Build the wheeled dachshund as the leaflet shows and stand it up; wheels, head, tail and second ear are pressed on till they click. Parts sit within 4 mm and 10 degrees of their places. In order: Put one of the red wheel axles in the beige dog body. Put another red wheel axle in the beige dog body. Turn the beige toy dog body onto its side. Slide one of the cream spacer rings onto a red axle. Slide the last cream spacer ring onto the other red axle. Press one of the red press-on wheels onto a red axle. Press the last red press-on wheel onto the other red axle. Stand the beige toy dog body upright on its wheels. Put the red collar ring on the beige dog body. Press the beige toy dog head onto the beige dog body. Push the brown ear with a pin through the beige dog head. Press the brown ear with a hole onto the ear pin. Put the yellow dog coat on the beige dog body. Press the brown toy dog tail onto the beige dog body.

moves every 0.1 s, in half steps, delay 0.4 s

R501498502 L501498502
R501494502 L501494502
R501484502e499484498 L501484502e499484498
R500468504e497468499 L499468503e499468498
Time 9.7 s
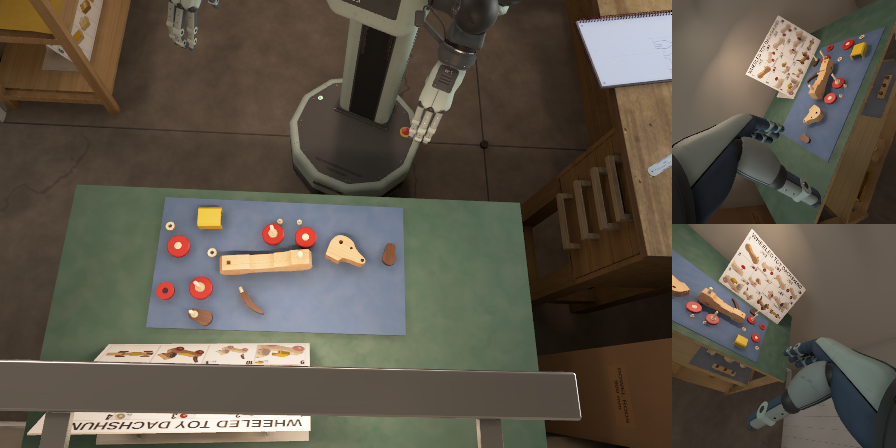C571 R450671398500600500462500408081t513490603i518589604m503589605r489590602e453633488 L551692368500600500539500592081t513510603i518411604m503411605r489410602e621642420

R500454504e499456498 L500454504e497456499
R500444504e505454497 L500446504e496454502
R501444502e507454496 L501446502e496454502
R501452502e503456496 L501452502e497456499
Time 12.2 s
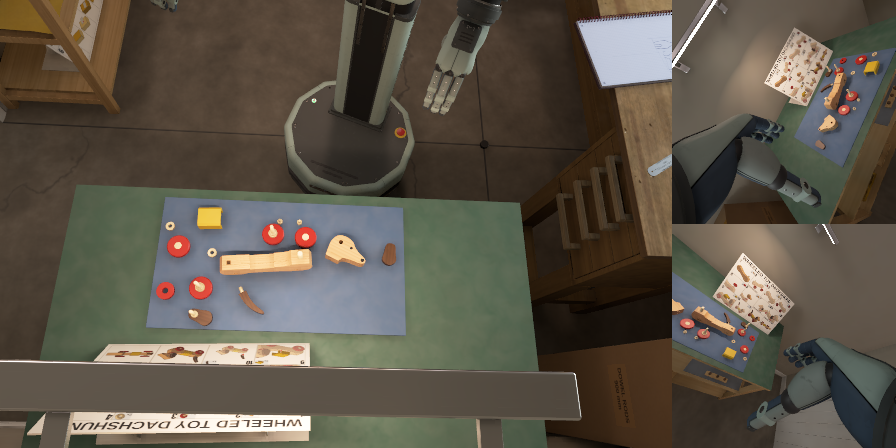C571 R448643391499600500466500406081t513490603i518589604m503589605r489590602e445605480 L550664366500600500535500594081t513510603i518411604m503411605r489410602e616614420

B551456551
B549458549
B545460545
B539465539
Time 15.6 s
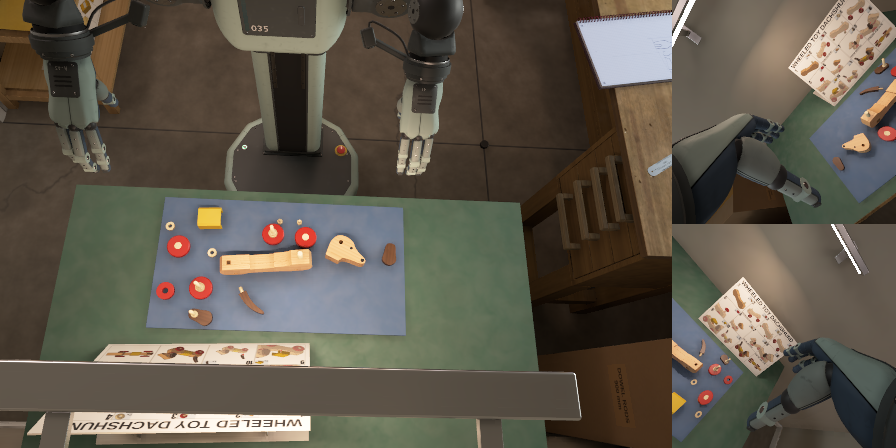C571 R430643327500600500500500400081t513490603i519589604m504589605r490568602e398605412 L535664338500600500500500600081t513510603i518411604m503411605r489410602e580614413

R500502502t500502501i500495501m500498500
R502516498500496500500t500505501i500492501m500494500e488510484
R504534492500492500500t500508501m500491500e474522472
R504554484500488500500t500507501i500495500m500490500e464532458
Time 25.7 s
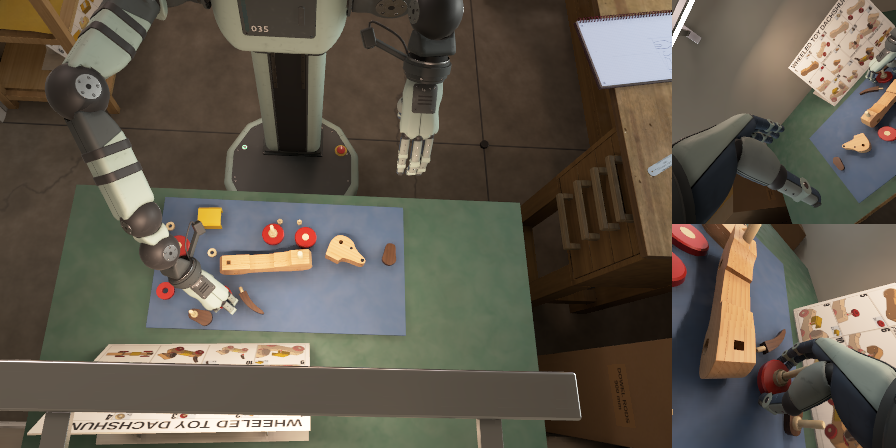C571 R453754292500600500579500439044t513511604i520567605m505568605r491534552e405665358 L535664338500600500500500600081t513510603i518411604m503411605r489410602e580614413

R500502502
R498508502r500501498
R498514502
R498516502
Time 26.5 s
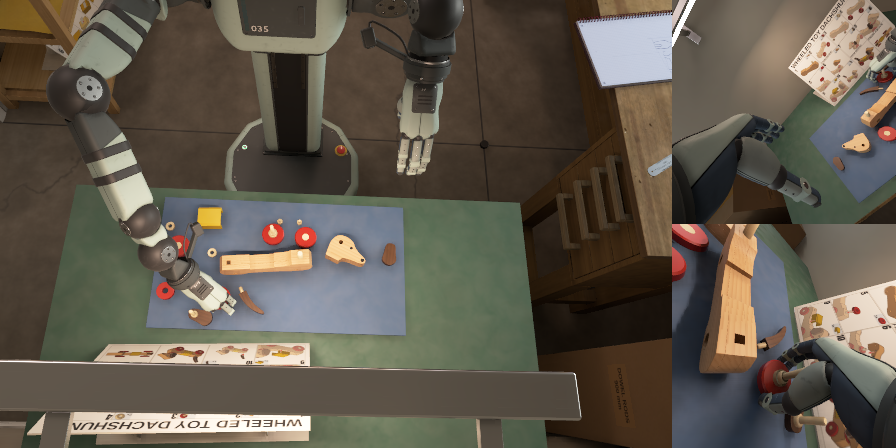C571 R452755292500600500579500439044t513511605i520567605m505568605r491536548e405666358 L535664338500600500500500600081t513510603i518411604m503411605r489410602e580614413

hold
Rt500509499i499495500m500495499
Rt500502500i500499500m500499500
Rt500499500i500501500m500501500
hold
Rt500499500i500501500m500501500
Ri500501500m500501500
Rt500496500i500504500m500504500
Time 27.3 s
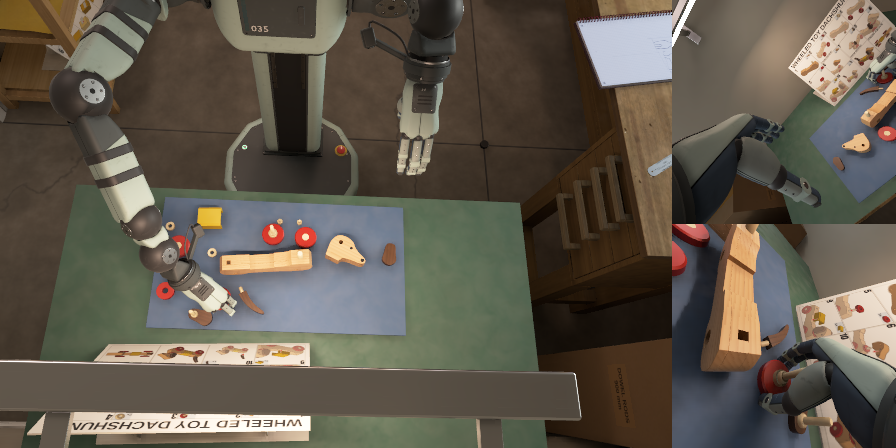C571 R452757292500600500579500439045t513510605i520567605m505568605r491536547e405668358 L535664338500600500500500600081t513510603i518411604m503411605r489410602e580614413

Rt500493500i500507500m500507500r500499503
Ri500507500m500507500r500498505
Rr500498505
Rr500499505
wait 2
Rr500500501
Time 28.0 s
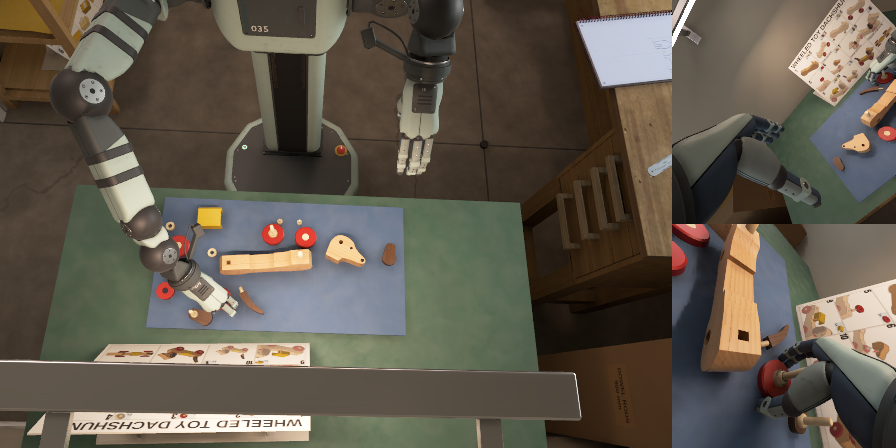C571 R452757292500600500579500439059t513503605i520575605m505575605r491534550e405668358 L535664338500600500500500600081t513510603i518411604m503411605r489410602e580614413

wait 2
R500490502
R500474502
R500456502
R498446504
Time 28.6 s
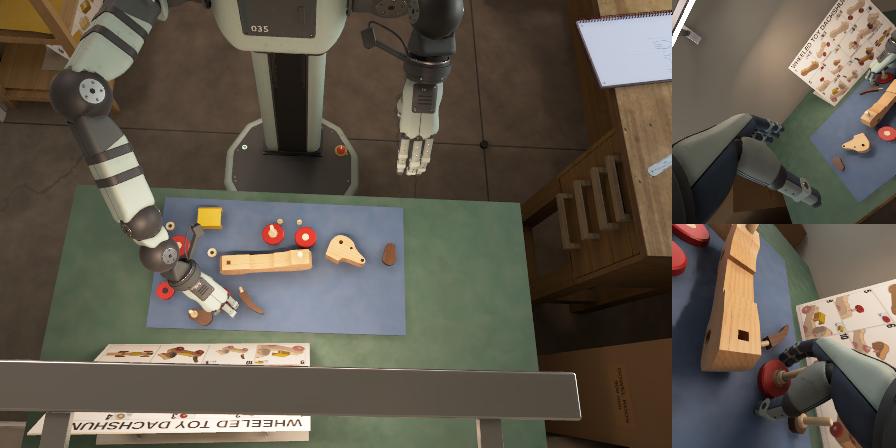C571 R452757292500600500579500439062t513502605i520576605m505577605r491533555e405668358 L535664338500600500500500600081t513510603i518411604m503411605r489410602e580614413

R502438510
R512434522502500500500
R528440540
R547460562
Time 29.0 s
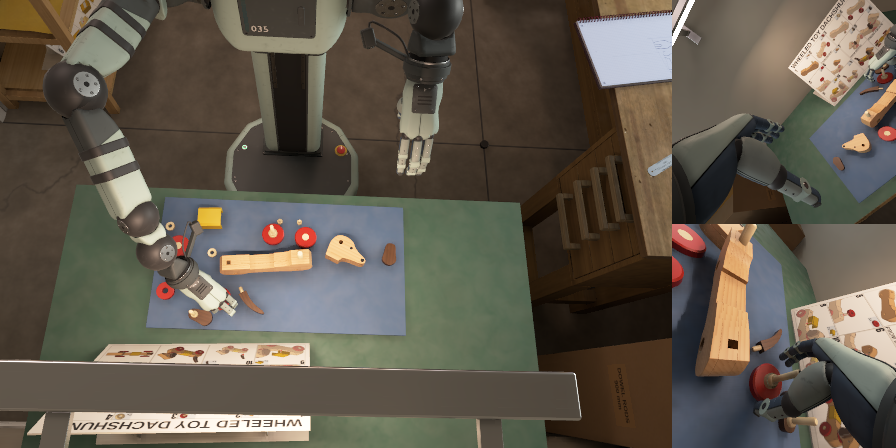C571 R452751292500600500579500439062t513502605i520576605m505577605r491533555e404664359 L535664338500600500500500600081t513510603i518411604m503411605r489410602e580614413

R559476578e490472512
R561484583e494478510
R563482585
R563484585500500498500
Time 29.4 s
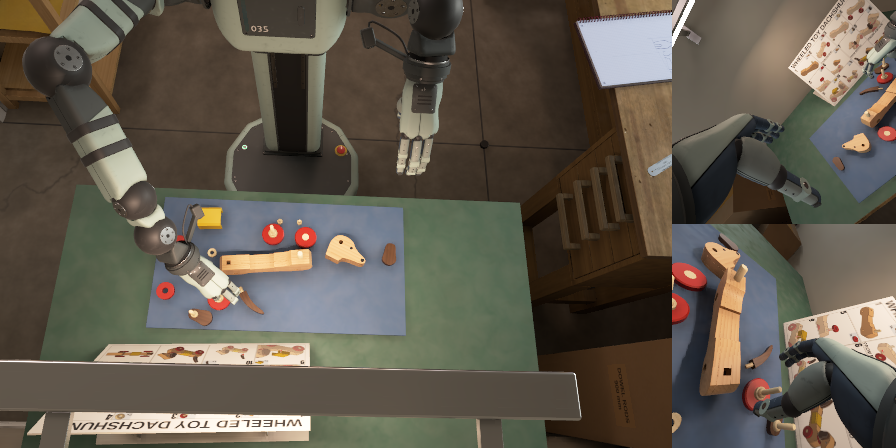C571 R456739297500600500579500439062t513502605i520576605m505577605r491533555e402654361 L535664338500600500500500600081t513510603i518411604m503411605r489410602e580614413

R561486584
R555494578
R543508562
R524524532
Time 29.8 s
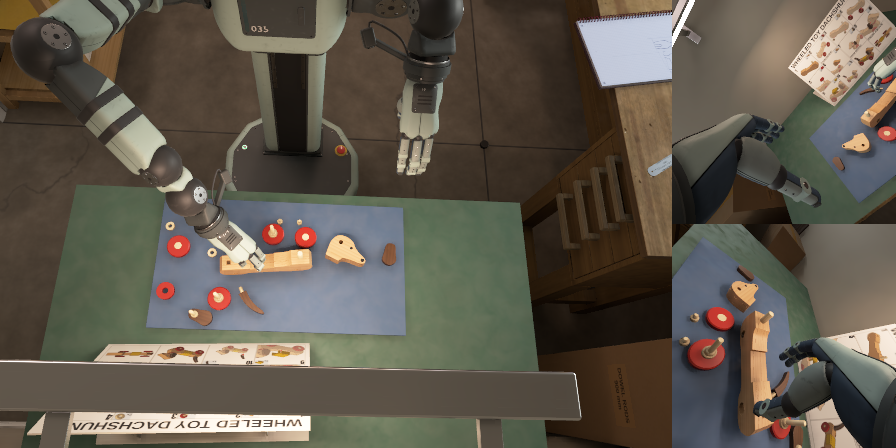C571 R469735314500600500579500439062t513502605i520576605m505577605r491533555e401648364 L535664338500600500500500600081t513510603i518411604m503411605r489410602e580614413

R506530512
R498520502
hold
hold
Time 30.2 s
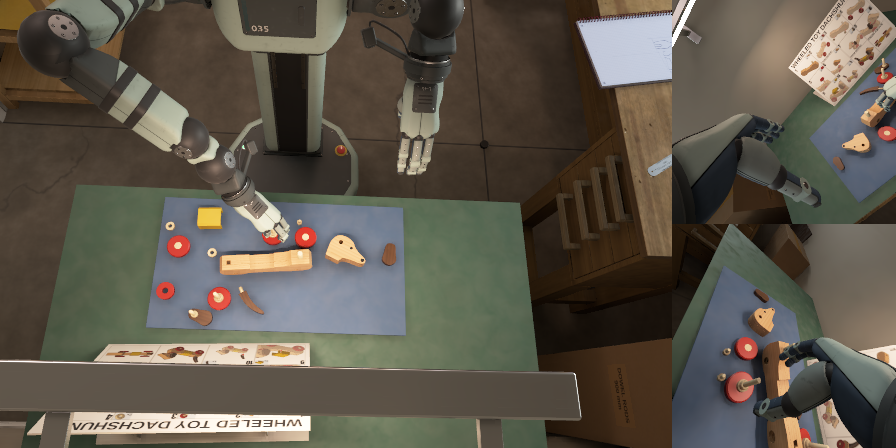C571 R479735328500600500579500439062t513502605i520576605m505577605r491533555e405644364 L535664339500600500500500600081t513510603i518411604m503411605r489410602e580614413

hold
hold
hold
R498498500
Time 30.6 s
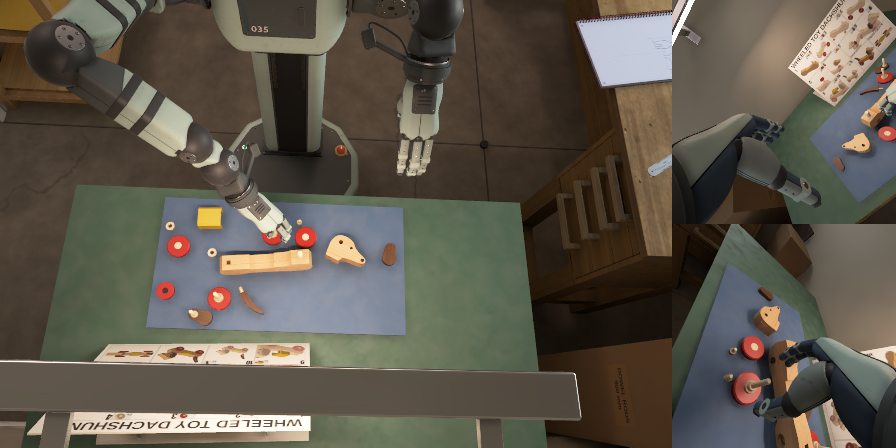C571 R479739329501600501579500439062t513502605i520576605m505577605r491533555e406646362 L535664338500600500501500600081t513510603i518411604m503411605r489410602e580614413

hold
hold
hold
R498520502
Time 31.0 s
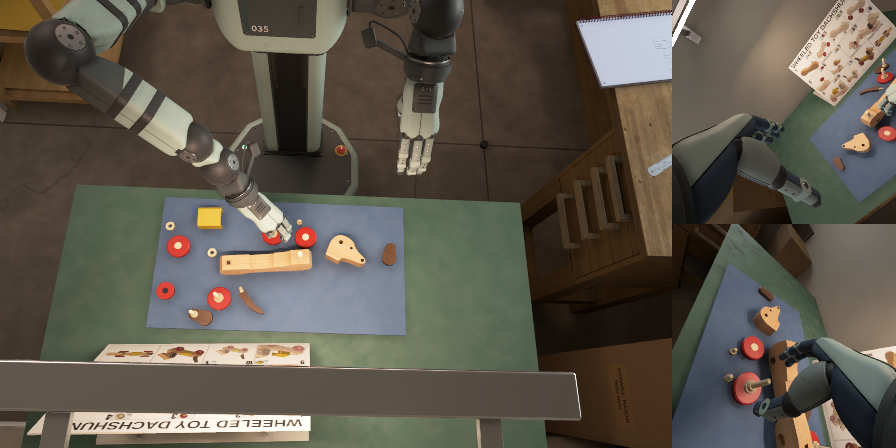C571 R479739329501600500579500439062t513502605i520576605m505577605r491533555e406646362 L535664338500600500500500600081t513510603i518411604m503411605r489410602e580614413

R498544504
R498562504
R498564504e506550484
R498558502500500500500e508548486
R498546504e506540490
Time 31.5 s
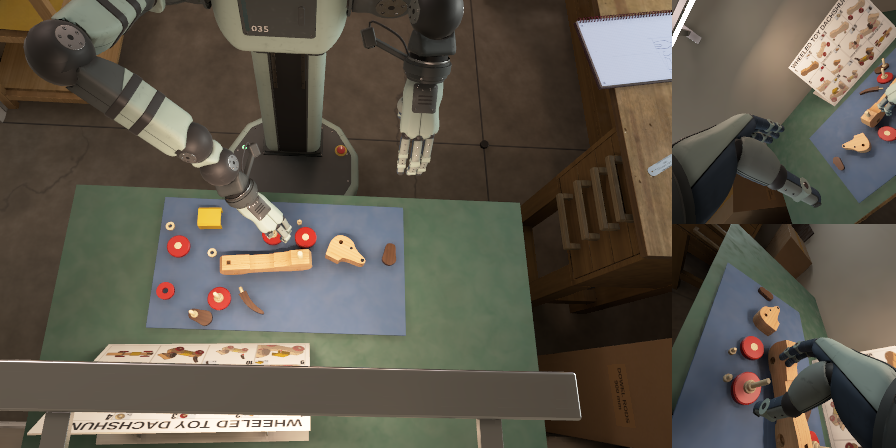C571 R479740329501600500579500439062t513502605i520576605m505577605r491533555e406647362 L535664339500600500500500600081t513510603i518411604m503411605r489410602e580614413

R500526504
R500508504500500500500
hold
hold
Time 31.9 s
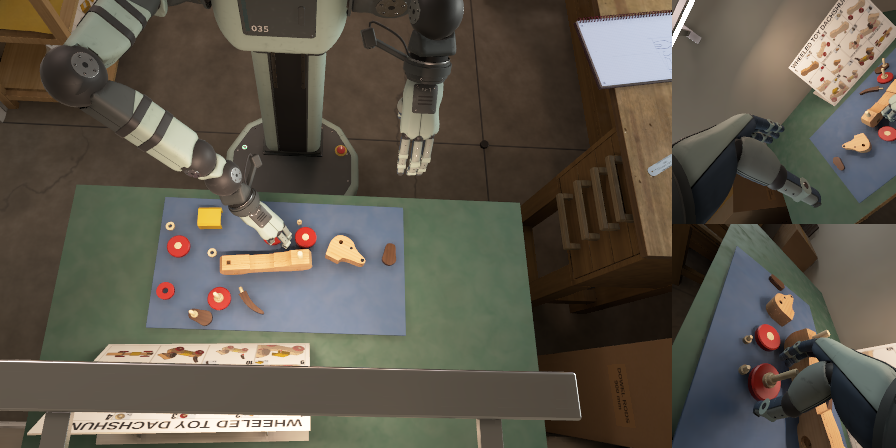C571 R479753329500600501579500439062t513502605i520576605m505577605r491533555e408657359 L535664338500600500501500600081t513510603i518411604m503411605r489410602e580614413

Rt500502500i500498500m500498500
Rt500505500i500495500m500495500
hold
Rt500505500i500495500m500495500
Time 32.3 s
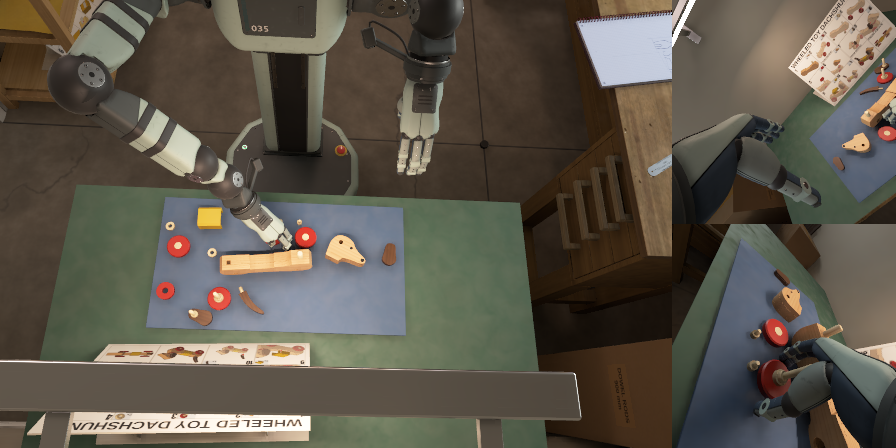C571 R479756329500600501579500439062t513502605i520576605m505577605r491533555e409659358 L535664338500600500500500600081t513510603i518411604m503411605r489410602e580614413

Rt500505500i500495500m500495500
Ri500495500m500495500
Rt500504500i500495500m500495500
Rt500499500i500495500m500495500
Rt500502500i500499500m500499500
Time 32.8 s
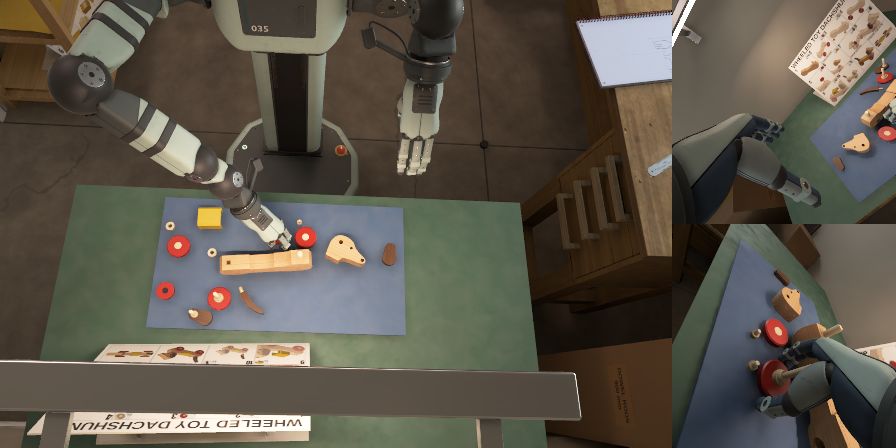C571 R479756329500600501579500439052t513507605i520571605m505571605r491533555e409659358 L535664338500600500500500600081t513510603i518411604m503411605r489410602e580614413

Rt500509499i499498499m500498499r500501499
R498496502t501516498i499496499m500496498r500500497
R496482502t501516498i499494499m500494498
R492468500500498500500t501515498i499492499m500492498r500500498
R474466496500486500500r500500498
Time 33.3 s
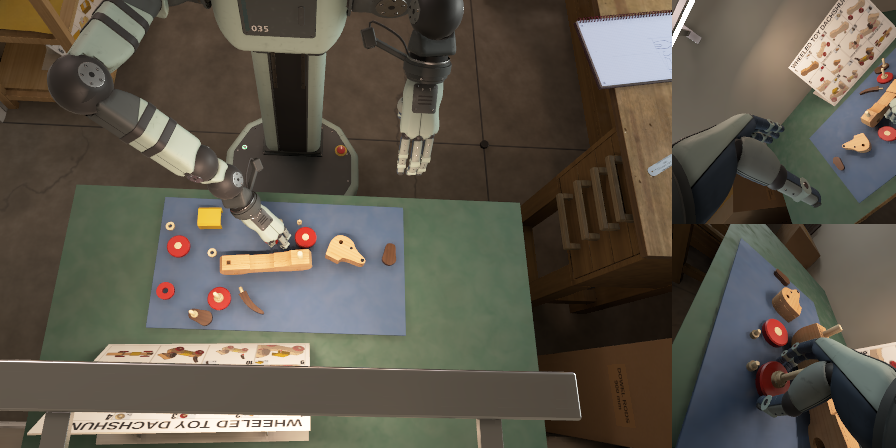C571 R479756329500600501579500439046t513507605i520566605m505566606r491533555e409659358 L535664338500600500500500600081t513510603i518411604m503411605r489410602e580614413

R452474492500470500500m500492499r500500498
R436480489500458500500r500500498
R430482487500452498500
R430488487500450498500t500515498r500501498
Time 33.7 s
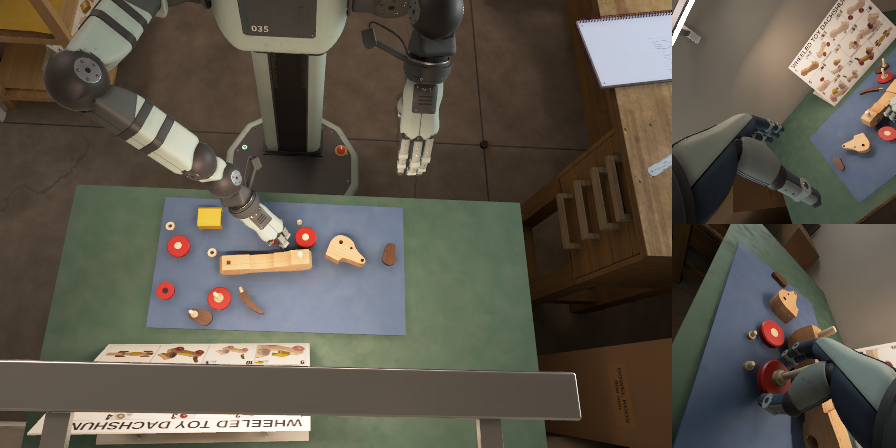C571 R478753329500600501579500439044t513511604i520567605m505567605r491534552e408657359 L535664338500600500500500600081t513510603i518411604m503411605r489410602e580614413

R438498489500454500500
R462516494500468500500
R486528498500484500500r500501498
R498524502502494500500
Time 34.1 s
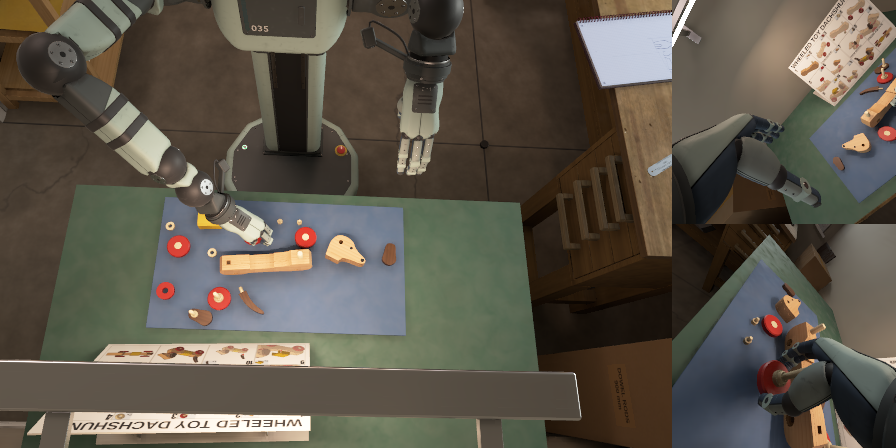C571 R467749326500600501593500462044t513511604i520567605m505567605r491534550e399653363 L535664338500600500501500600081t513510603i518411604m503411605r489410602e580614413

hold
hold
hold
hold
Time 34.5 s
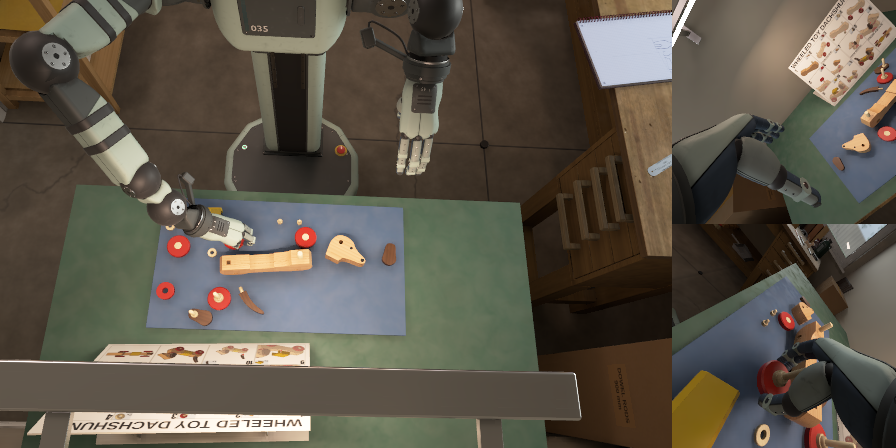C571 R458751324501600501599500486044t513511604i520567605m505567605r491535548e397655363 L535664338500600500500500600081t513510603i518411604m503411605r489410602e580614413

R500508502498500502500
R500516500496500504500
R500518500
R500514500
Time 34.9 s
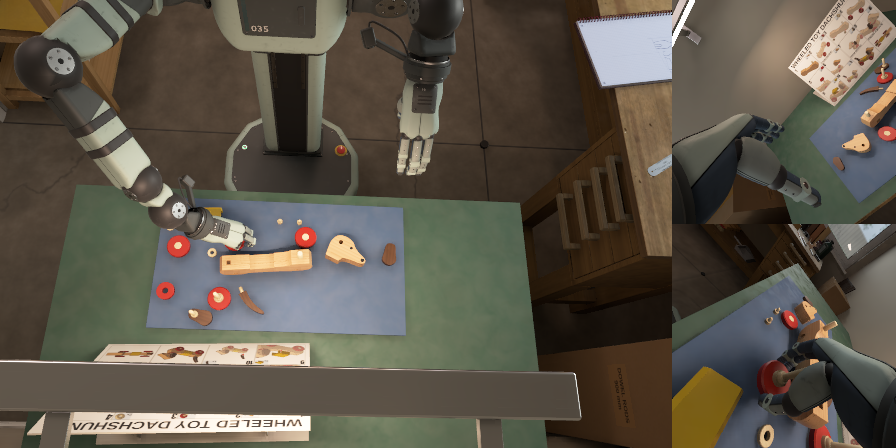C571 R458752324501600501599500486044t513511604i520567605m505567605r491535547e398656363 L535664338500600500500500600081t513510603i518411604m503411605r489410602e580614413

hold
hold
R498500502
Re496508500
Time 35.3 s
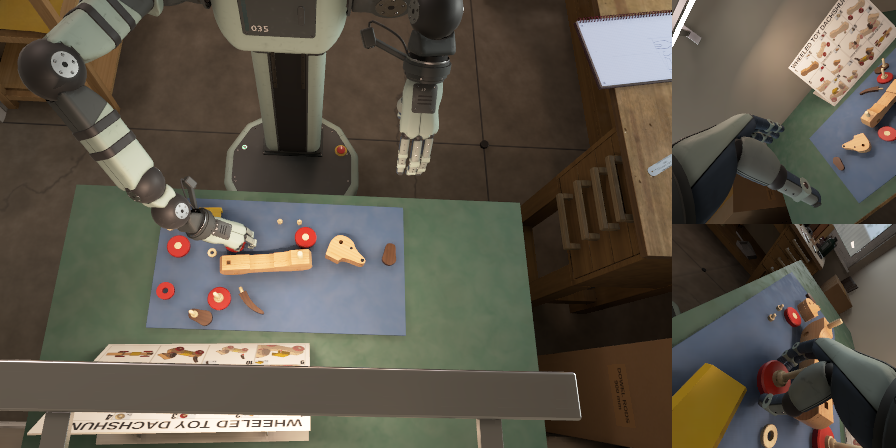C571 R458755324499600500599501486044t513511604i520567605m505567605r491535547e399657362 L535664338500600500500500600081t513510603i518411604m503411605r489410602e580614413

hold
hold
R500498502
Lr500501500
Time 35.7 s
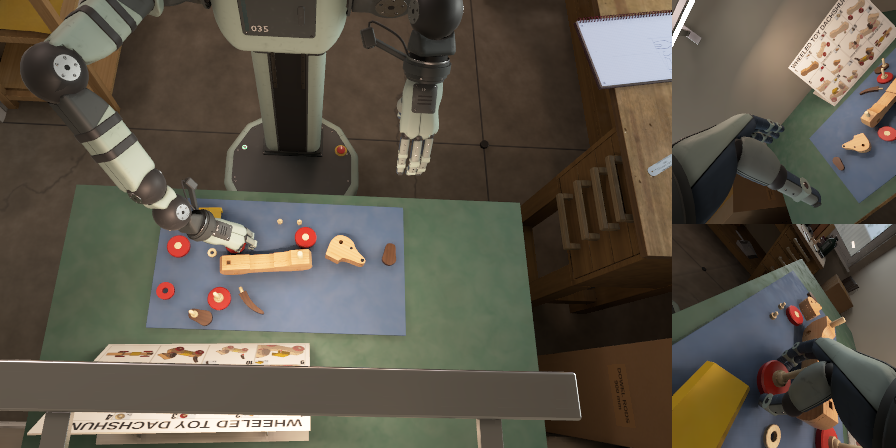C571 R458756324499600500599501486044t513511604i520567605m505567605r491535547e399658362 L535664338500600500500500600081t513510603i518411604m503411605r489410602e580614413

Li501500500m501500500r500517501
Li502500500r501544490
Lm502500500r502554465
Lr502539456
hold
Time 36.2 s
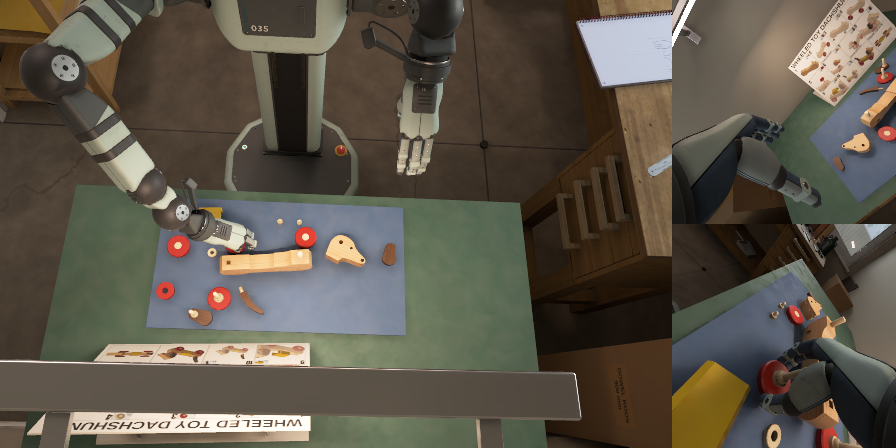C571 R458756324499600500599501486044t513511604i520567605m505567605r491535547e398658362 L535664338500600500500500600081t513510603i518411604m503411605r489411602e580614413

hold
Lr500500495
Rt501511499i500494500m500494499r500501500 L498502502500502500500t500499500i500504501m500502500r500499496
Rt500504500i500498500m500498500r500501500 L490512500498514500500t500495501i500508501m500505500e514516484
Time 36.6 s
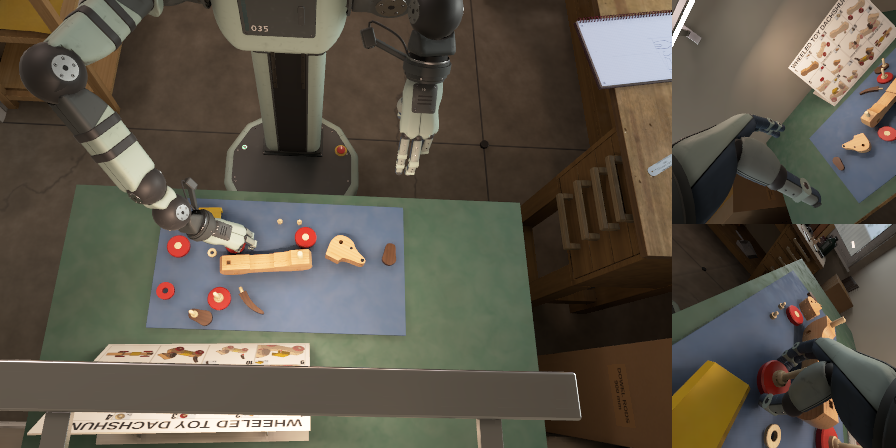C571 R458756324499600500599501486044t513511604i520567605m505567605r491535547e398658362 L535664338500600500500500600081t513510603i520411604m505411605r491467566e580614413

Rt500499500i500501500m500501500r500499500 L480526496496528500500t500492501i500511501m500508500e528534472
Rr500499500 L474540492494542500500t500490501i500511500m500510500e540552460
Rt500499500i500501500m500501500 L470548490494552502500t500489500i500510500m500511500e544564456
Ri500501500m500501500 L470546490494556502500t500489500i500504500m500511500e542566460
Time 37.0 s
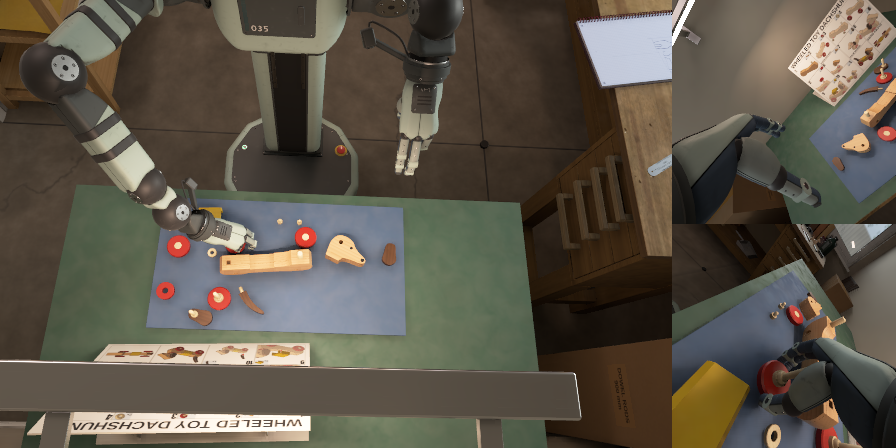C571 R458756324499600500599501486044t513510604i520567605m505567605r491536547e398658362 L534664338500600500502500600081t513510603i520413605m505411605r492467557e580614413

R500496502t500497500i500503500m500503500 L470544490492556502500t500495500i500504500m500505500
R500478502t500494500i500507500m500507500r500500502 L470542492492556502500t500496500m500504500
R498460504t500494500i500508500m500507500r500499504 L472540492492556502500t500493500i500504500m500502500r500500499
R498444504r500499505 L474538492492558502500t500499500i500501500m500501500r500499500
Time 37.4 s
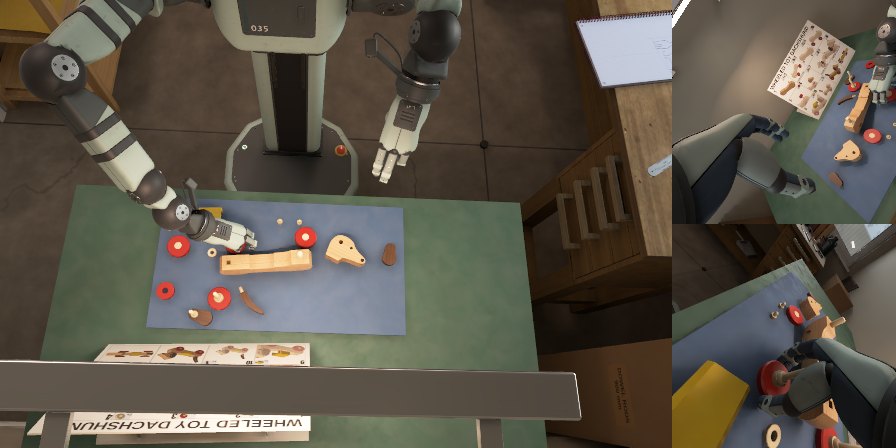C571 R458756324499600500599501486047t513508604i520568605m505569605r491535547e398658362 L529673336499600497533503594060t513498604i520427605m505423605r492466556e588624406

R496438504r500499505 L474538492492556502500t500495500i500503500m500503500r500500499
R488432506500504498500r500500505 L474538492492556502500t500502500i500499500m500501500r500500501
R472432512498510496500 L474538492492556502500
R450442518496518492500r500500502 L474536492492558502500
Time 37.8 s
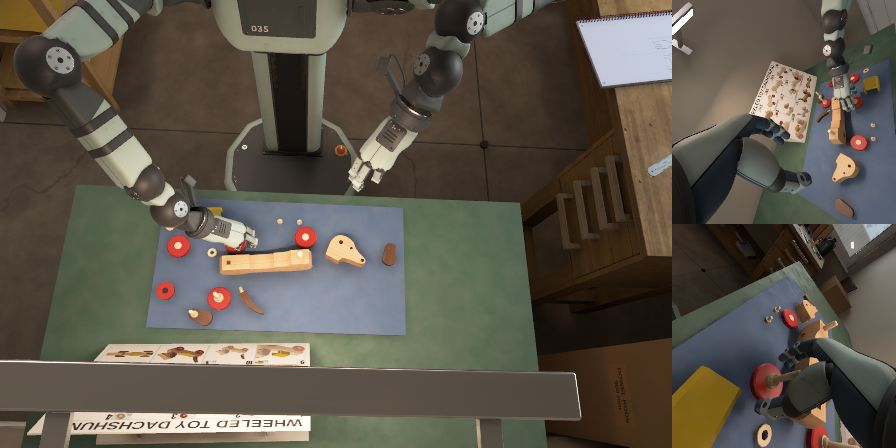C571 R458751324499600499599501486059t513503604i520575605m505575605r491534550e398655363 L523682334496600493567508573049t513491604i520430605m505429605r492466555e593634401

R434454525494524490500e421488563 L474536494492558502500
R426464529494528488500 L474534494492556502500
R426464529494530486500 L474536492490556502500
R428464529494532484500 L476536492490556502500
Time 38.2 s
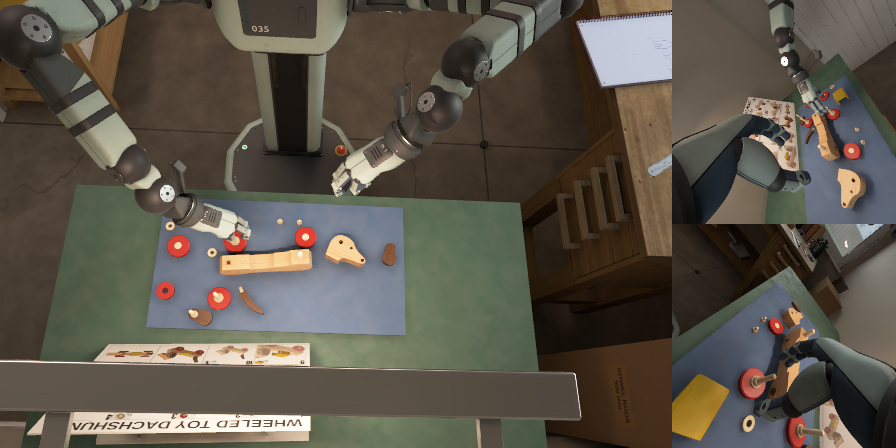C571 R455737325501600498598499482062t513502604i520577605m505576605r491534555e393646368 L518690332491599490591513540049t513491604i520430605m505430605r492466556e593639396

R430466529492534484500 L478536492492554502500
R430466529492534486500 L478536492492556502500
R432466529492534486500 L478534492492556500500
R434466529492532486500 L478534492492552500500
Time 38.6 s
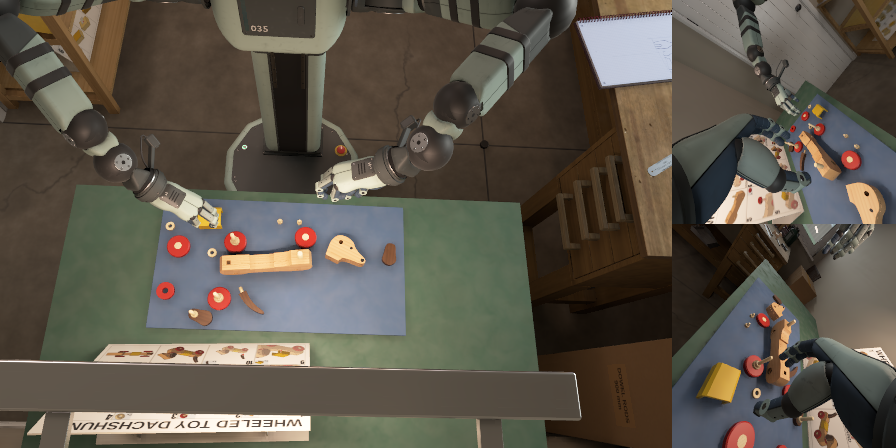C571 R440729330509599493592489462062t513502604i520577605m505576605r491534555e375645384 L512698330485598490599515500050t513492604i520429605m505430605r492466556e589640387

R440468526494528486500e457616606 L478532492492548502500
R446470524494524488500 L480532492494548502500
R444470524494522490500e499650576 L478534490492552502500
R448474522496518492500e510602554 L476538488492556500500
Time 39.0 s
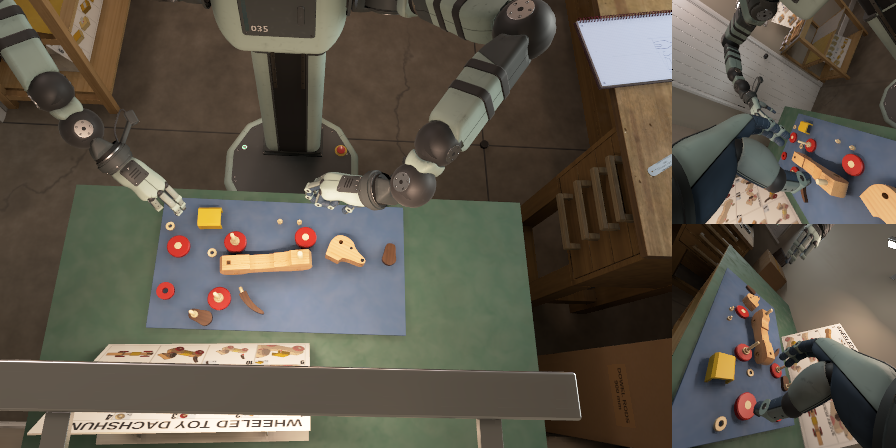C571 R425722335517597483578477442062t513502604i520577605m505576605r491534555e360652406 L507705328480598492590515460050t513492604i520429605m505430605r492466556e579640377

R456482518498514496500e508544538 L476540488492556500500
R476486512500508498500e502510520 L474542488492556502500
R492494508500504500500e500498508 L474542490492556502500
R500496502 L472544490492556502500
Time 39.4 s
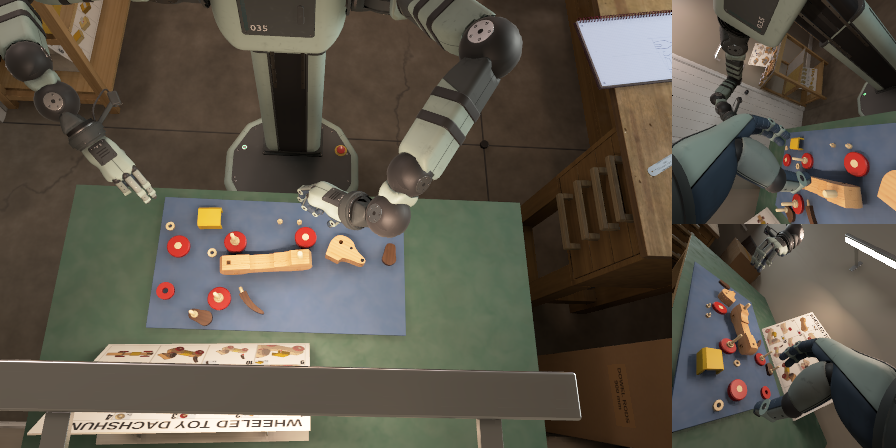C571 R413716339522594475564467431062t513502604i520577605m505576605r491534555e355681426 L502713326475597495570514430050t513492604i520429605m505430605r492466556e565641367

L472544488492552502500
L474542490492544500500e430554483
R502498504 L480530494494534500500e450548488
L492518498496520500500
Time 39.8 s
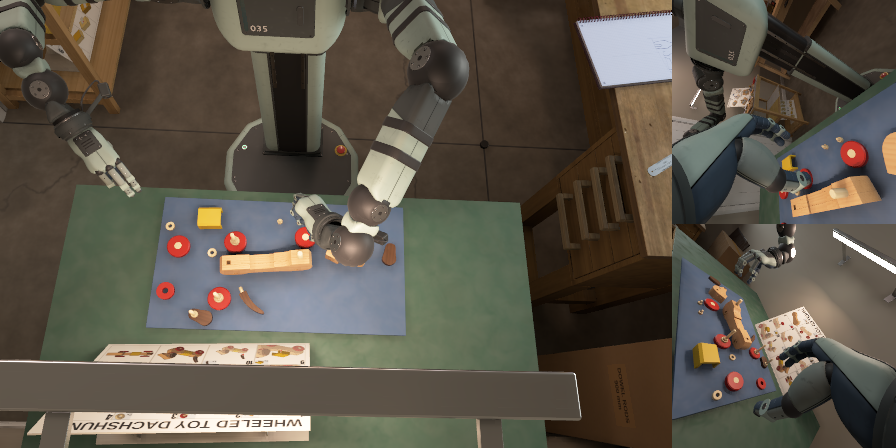C571 R409714341522594473560465428062t513502604i520577605m505576605r491534555e356688432 L496722323473596501535511407050t513492604i520429605m505430605r492466556e546645359

R504496504500500500500
hold
R502498502
hold
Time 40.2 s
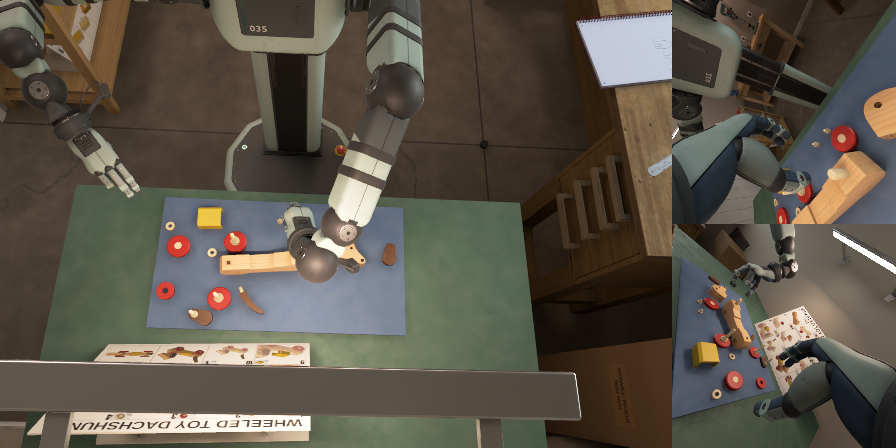C571 R408714341522594473560465428062t513502604i520577605m505576605r491534555e356687432 L490730321472596505507507400050t513492604i520429605m505430605r492466556e531654356

hold
hold
R504498504 L504498504
hold
L504498504
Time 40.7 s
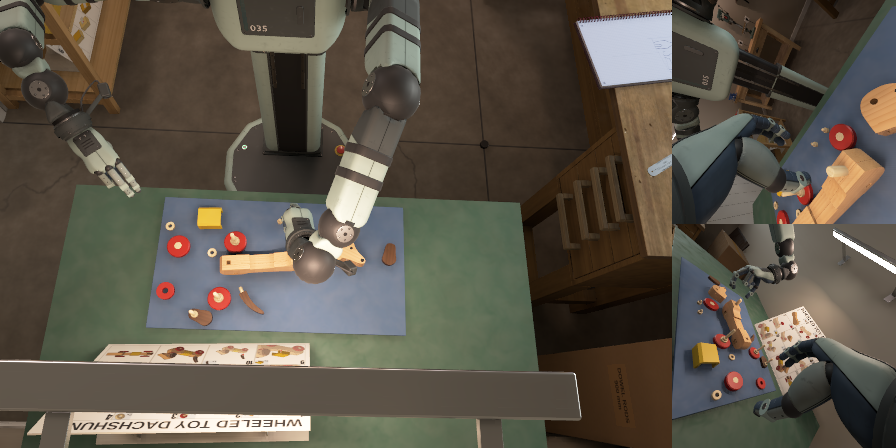C571 R409714341522594473560465428062t513502604i520577605m505576605r491534555e356687432 L490730321472596505506506400050t513492604i520429605m505430605r492466556e530655355

R502498502
hold
B501499500
B507492500
B516480500
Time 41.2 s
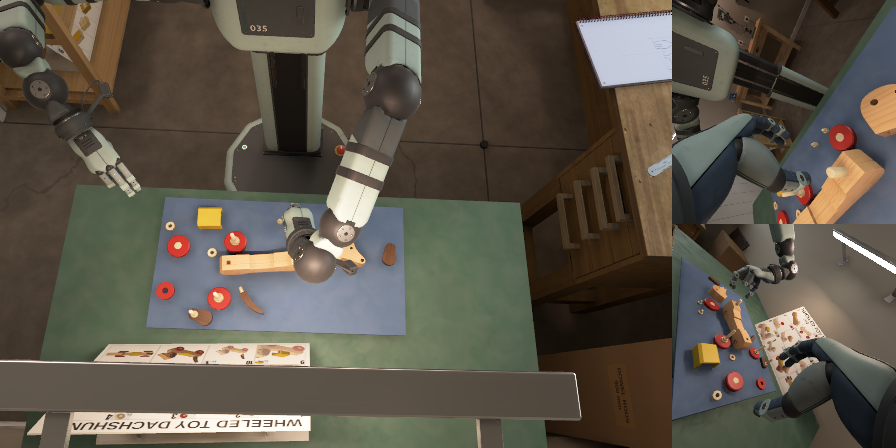C571 R409714341522594473560465428062t513502604i520577605m505576605r491534555e356687432 L490730321472596504506506400050t513492604i520429605m505430605r492466556e530655356

B524470500
B526469500
B521475500
hold
hold
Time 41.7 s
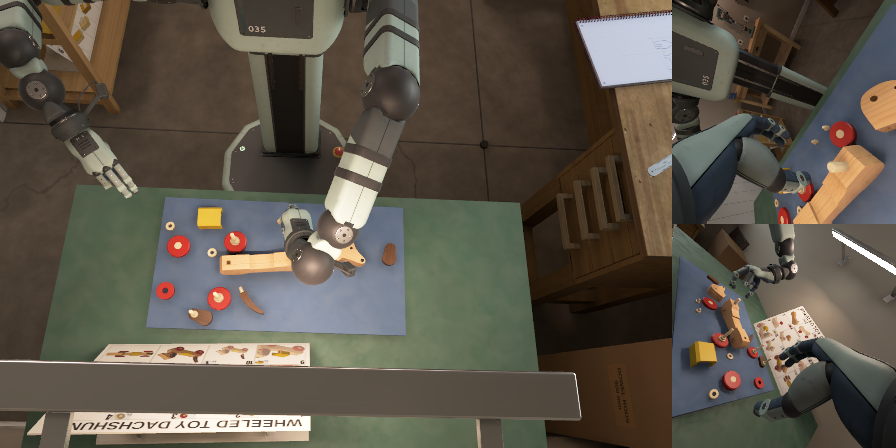C571 R407713339521594473560465428062t513502604i520577605m505576605r491534555e352687429 L488730319472596504506506400050t513492604i520429605m505430605r492466556e526655353

hold
hold
hold
hold
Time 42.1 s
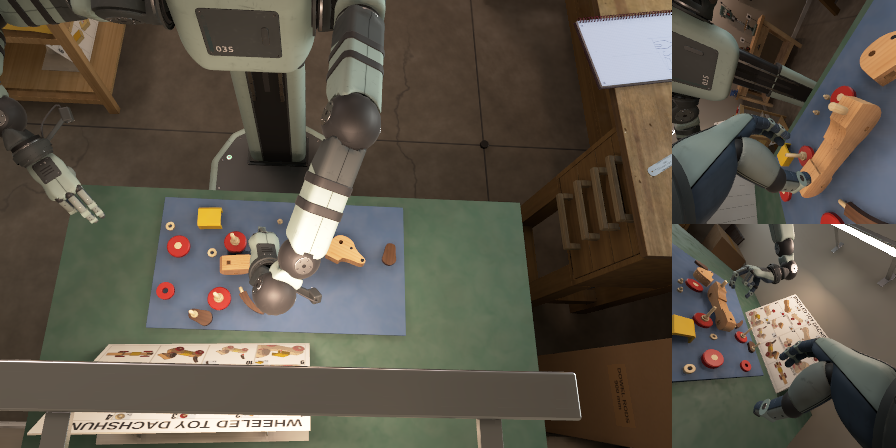C571 R393716328523594474560466427062t513502604i520577605m505576605r491534555e342687421 L474731308473596505506507400050t513492604i520429605m505430605r492466556e516655344

hold
hold
hold
hold
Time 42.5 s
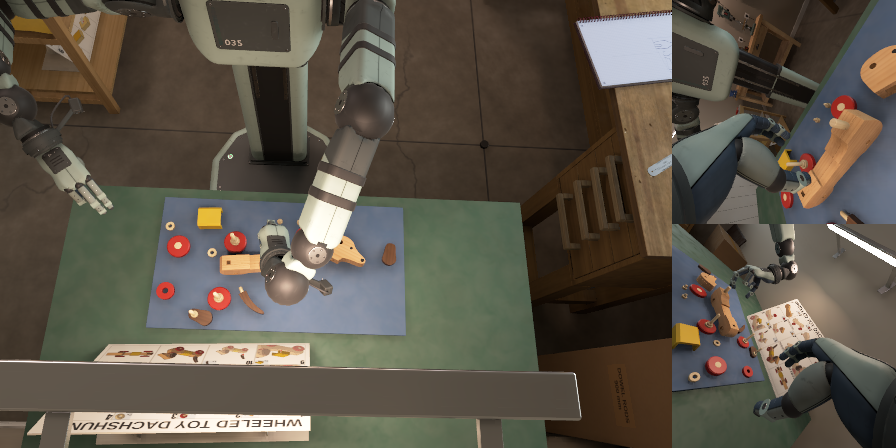C571 R397713331522594473560465428062t513502604i520577605m505576605r491534555e343687421 L479730312472596504506506400050t513492604i520429605m505430605r492466556e517655345

hold
L496520502
L494540504500498502500
L496560506502496502500
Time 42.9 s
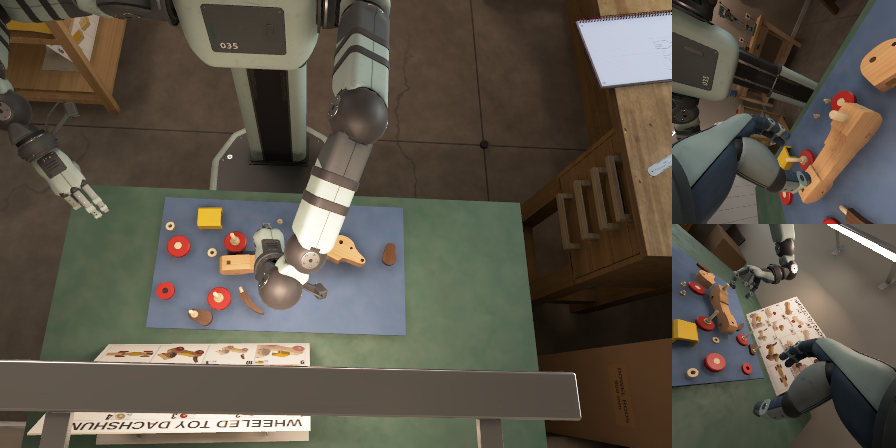C571 R396714330522594473560465428062t513502604i520577605m505576605r491534555e343687421 L477730311472596504506506400050t513492604i520429605m505430605r492466556e517655345

L498566506502496502500
L500570506
L500564504
L500552502
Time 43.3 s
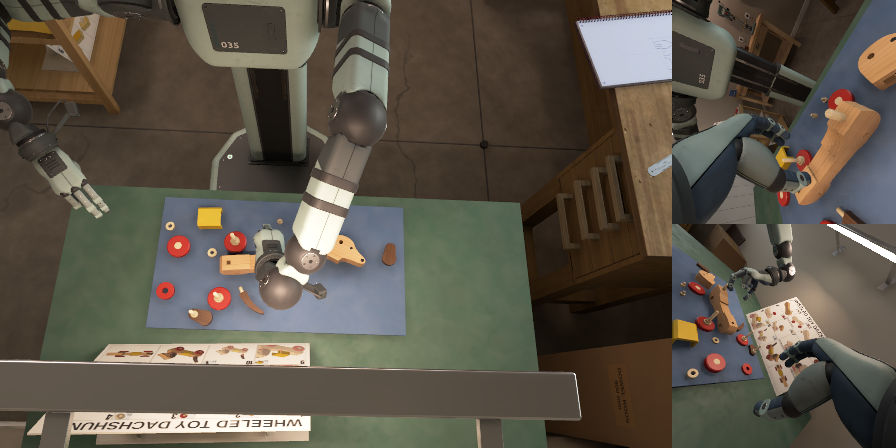C571 R396714330522594473560465428062t513502604i520577605m505576605r491534555e343687421 L477734311472596504506506400050t513492604i520429605m505430605r492466556e516658344

L500540502
L502522502
hold
hold
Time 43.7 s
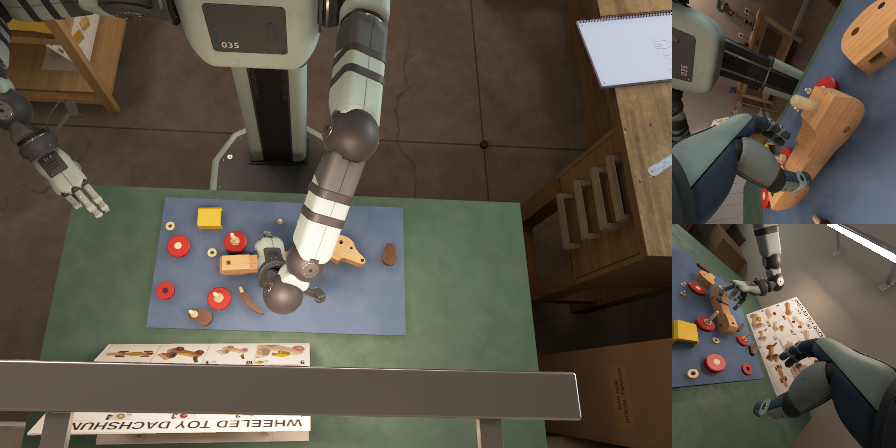C571 R396714330522594473560466428062t513502604i520577605m505576605r491534555e343687421 L476748312471596505508508401050t513492604i520429605m505430605r492466556e514669343

hold
L502498504
Lt500498500i500501500m500502500
Lt500495500i500505500m500505500
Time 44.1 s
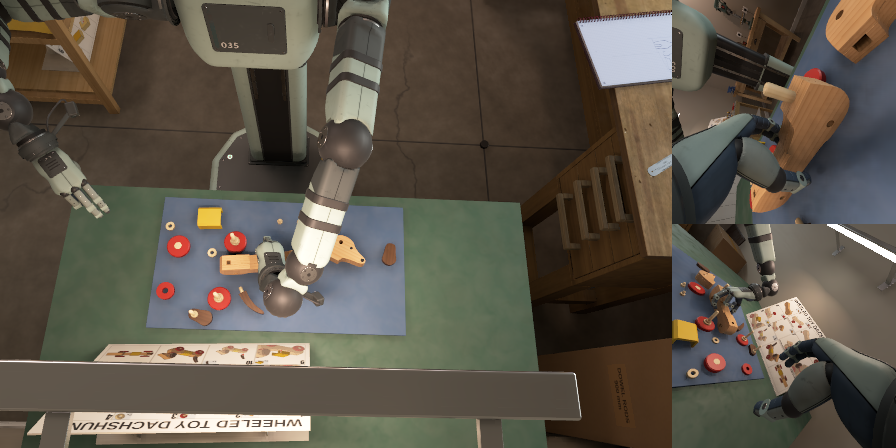C571 R396714330522594473560465428062t513502604i520577605m505576605r491534555e343687421 L476754311471596505508508401050t513492604i520429605m505430605r492466556e513674344

hold
Lt500495500i500505500m500505500
Lt500496500i500505500m500505500
Lt500496500i500505500m500505500
Lt500496500i500505500m500505500
Lt500496500i500505500m500505500
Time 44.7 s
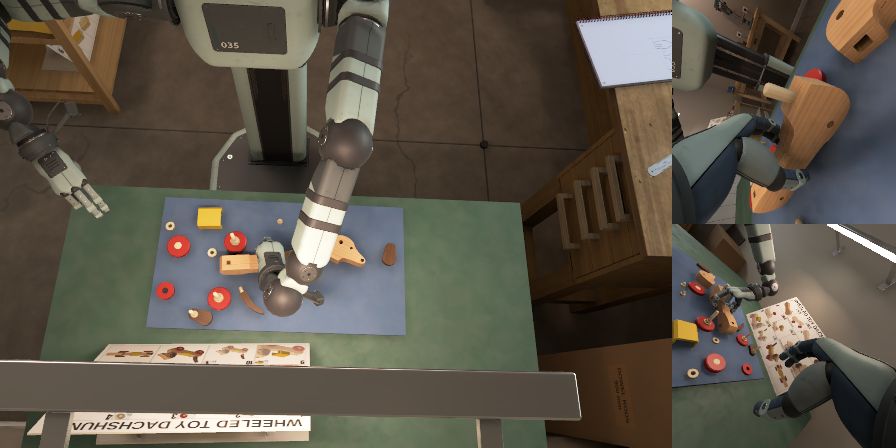C571 R396714330522594473560465428062t513502604i520577605m505576605r491534555e343687421 L476754311471596505508508401042t513488605i520434605m505434605r492466556e513674344

Lt500496500i500506500m500500499
Lt500496500i500503500m500498500
Lt500495499i500503499m500503499r500500499
Lt501488497i499506498m500507498r500500497
